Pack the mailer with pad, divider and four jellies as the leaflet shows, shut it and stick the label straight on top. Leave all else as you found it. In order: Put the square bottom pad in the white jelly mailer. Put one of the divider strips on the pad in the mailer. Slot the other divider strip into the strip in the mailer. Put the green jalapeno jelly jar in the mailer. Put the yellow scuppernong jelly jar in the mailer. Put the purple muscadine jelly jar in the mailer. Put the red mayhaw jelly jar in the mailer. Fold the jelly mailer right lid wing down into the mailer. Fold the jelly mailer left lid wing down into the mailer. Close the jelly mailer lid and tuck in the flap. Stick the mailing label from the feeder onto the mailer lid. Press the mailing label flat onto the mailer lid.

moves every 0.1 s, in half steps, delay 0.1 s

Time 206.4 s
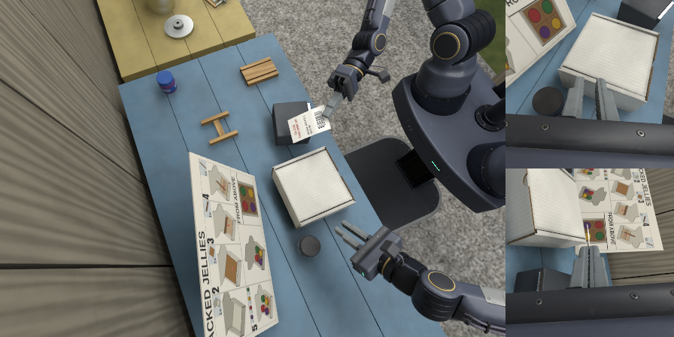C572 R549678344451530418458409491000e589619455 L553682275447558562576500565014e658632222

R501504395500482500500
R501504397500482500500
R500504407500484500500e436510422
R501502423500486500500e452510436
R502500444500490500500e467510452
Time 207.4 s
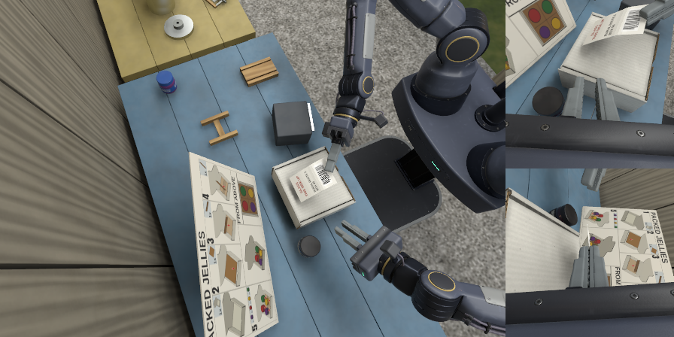C572 R548679310468530410461410484000e568622431 L553682275447558562576500565014e659632222

R503506501
R504522502
R507534503
R510540505
R516540506
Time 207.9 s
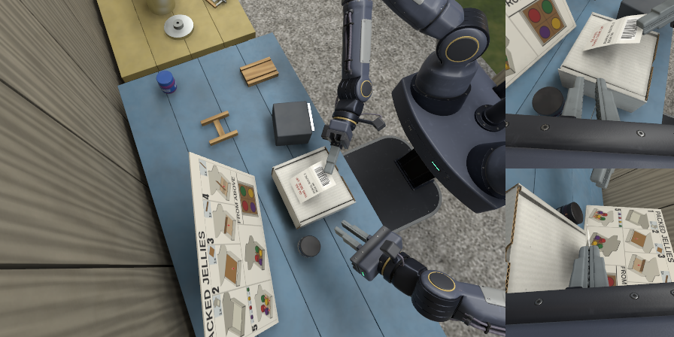C572 R549686311468530410461410484000e565628431 L553682275447558562576500565014e659632222

R519538507
R517534508
R513530506
R509522504
hold
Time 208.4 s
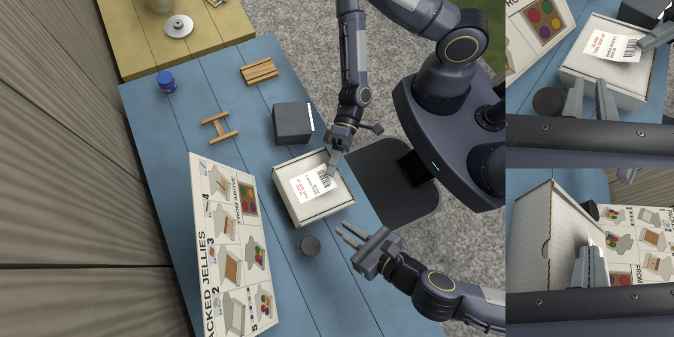C572 R553695312468530410461410484000e563637431 L553682275447558562576500565014e659632222

hold
hold
R503498501498500501514 L491504520498500501526
L478512540
R501500502500500500500 L466518562
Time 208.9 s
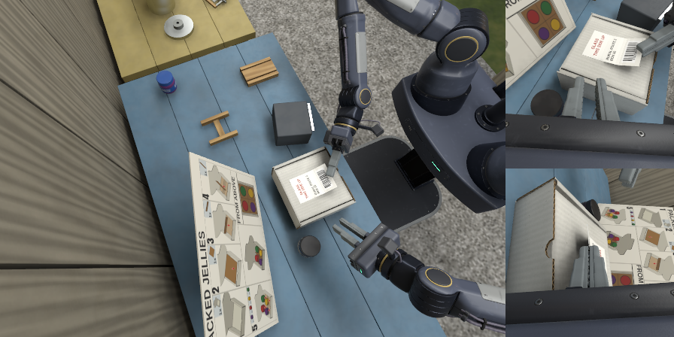C572 R553695312468529410461409484005e563638431 L550684279447558562576501565022e655631223

L459522574e433506521
L455522578e429508526
R503498501 L455522578e430504531
L459522576
L467524566
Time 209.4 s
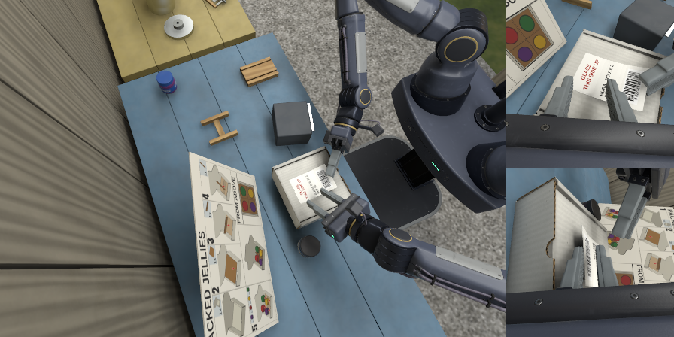C572 R553695312468530410461409484014e563637431 L538690300447558562576501565040e636632230

L479530545
L494534520501498502500
L503532508
R502496503 L504522502
R508492521
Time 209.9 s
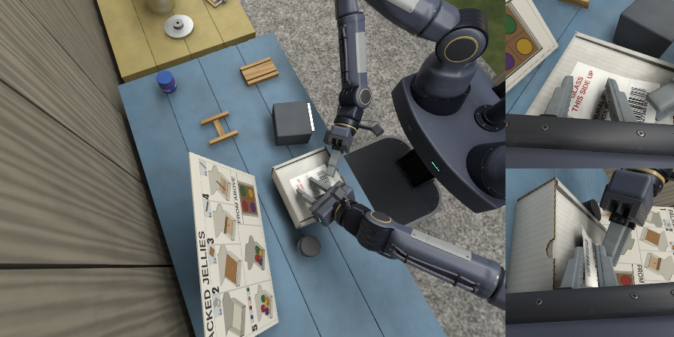C572 R553695312468530410461409484014e563637432 L535698306446557562576501565040e630636233

R516484540500498500500 L503506498
R519472556500490500500
R523462566500480500500 L504504500
R525458569500472500500 L507496503
R523456569500470500500 L512488504
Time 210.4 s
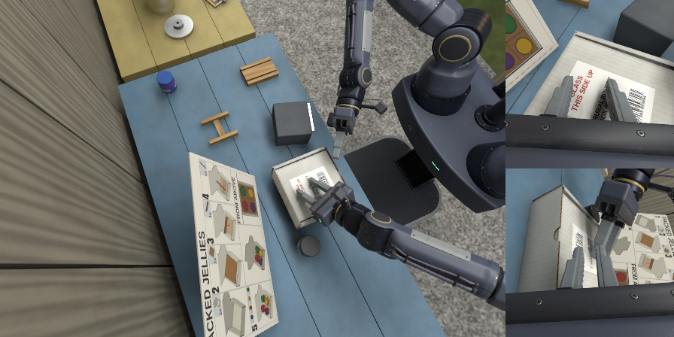C572 R558687327480530407463409479014e579641454 L536698306446557562576501565040e630636233

R517458567500470500500 L536486515
R516462559498474501500 L557494523
R514470544498480501500 L547506518
R510480527500486500500 L520514506
R505488511 L507514500
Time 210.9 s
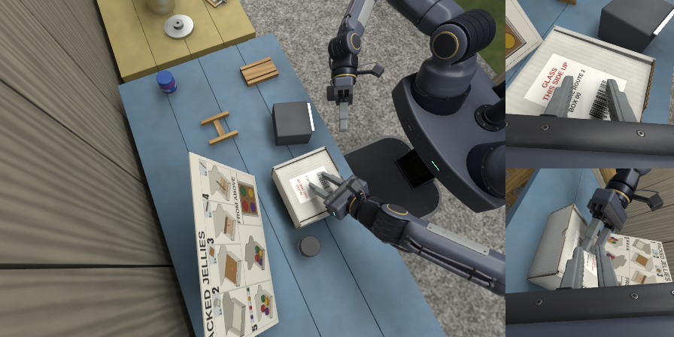C572 R562679341499530405469409471014e596661467 L545698310446557561575501566040e633630232

hold
L503504501
hold
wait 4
R503498498
hold
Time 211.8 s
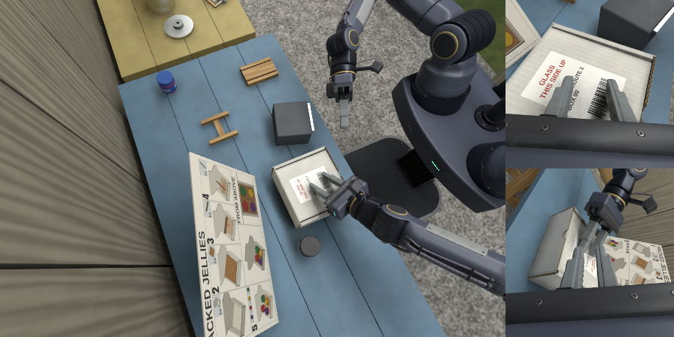C572 R562678341500530405469409471014e596661467 L545698310446557562576501565040e634631232

hold
hold
R502498503500498500540 L506482494501500497540e508492497
R502498503500498500540 L511460484501498497500e523476495
R503498505498500501540 L522452460499492498500e545462488
R503498505498500501540 L535460440500486500500e564464481
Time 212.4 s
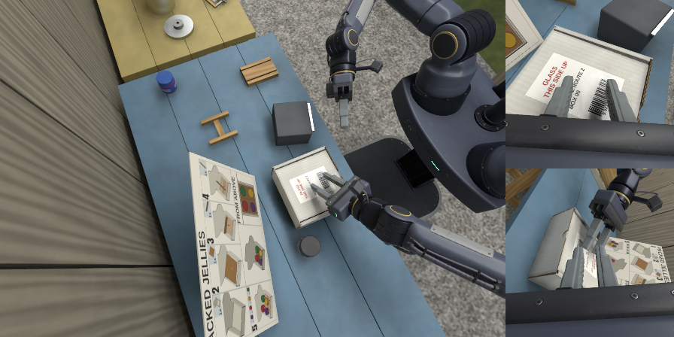C572 R562678342501530405469409471014e597662468 L546693308445557561575500567040e639626231

R503496501500500500540 L541464424500482500500e578468477
R502498499500500500540 L543468418500482500500e583474478
R502498499500500500534 L543470418500482500500
L545470419502482499500
L542472425502484499500
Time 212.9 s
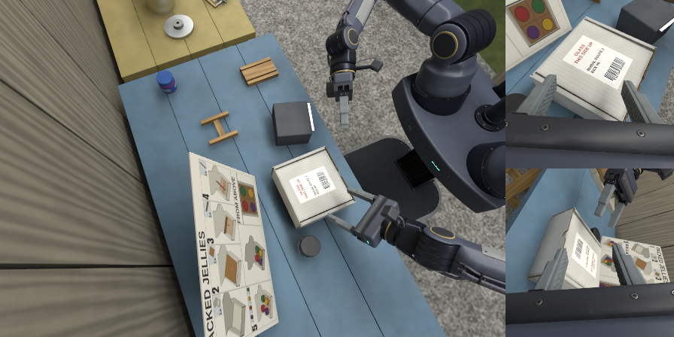C572 R562678342501529404469409472058e597663468 L557684287436558551562500578080e662618226

R503500501 L538476430500486500500
L528480447500490500500
L519486467499492498500
L509492485
hold
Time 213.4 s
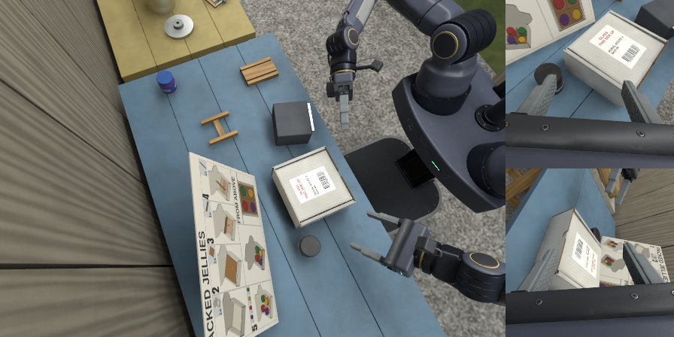C572 R562678342501529404469409472079e597663468 L565679272432559544554500584080e674614226

hold
hold
hold
hold
hold
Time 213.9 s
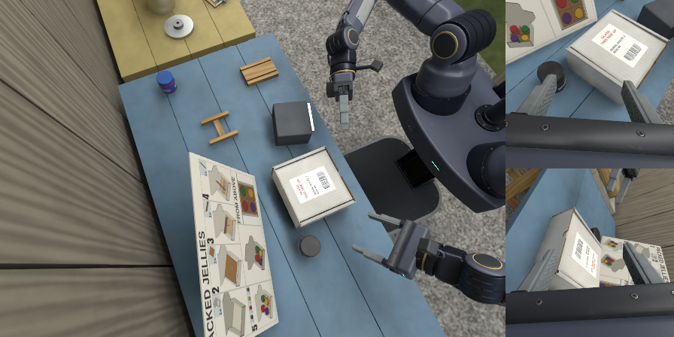C572 R562678342501529404469409472079e597663468 L565679272432559544554500584080e674614226

hold
hold
hold
hold
hold
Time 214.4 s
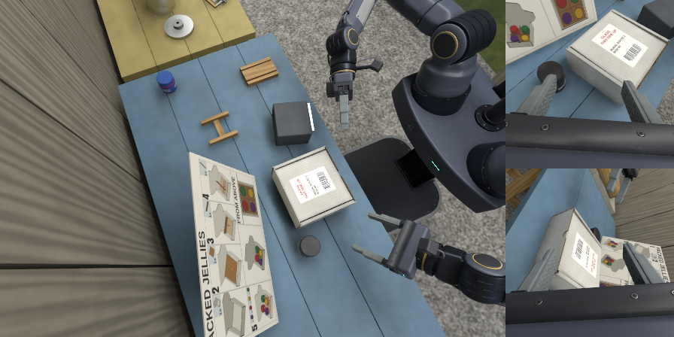C572 R562678342501530404469409472079e597663468 L565679272432559544554500584080e674614226

done
